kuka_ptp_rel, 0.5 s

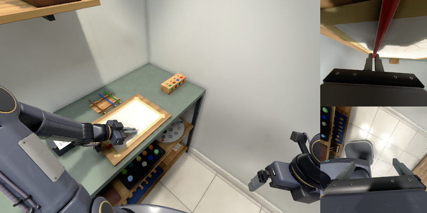R joints -16 -21 -8 126 -23 80 13, 240 -271 165, 0 0 -100, 0 -100 0, 110. L joints 33 21 3 126 77 38 31, 439 228 36, 58 -60 -56, 72 70 0, 6. Torso joints 451. Base. Camera 51 17 627, 69 14 -71, 20 -98 0

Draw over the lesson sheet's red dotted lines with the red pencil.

L: PTP_REL {A1 4.92, A2 2.87, A3 0.56, A4 0.16, A5 4.38, A6 9.73, A7 -8.28}
L: GRIP(0.5)
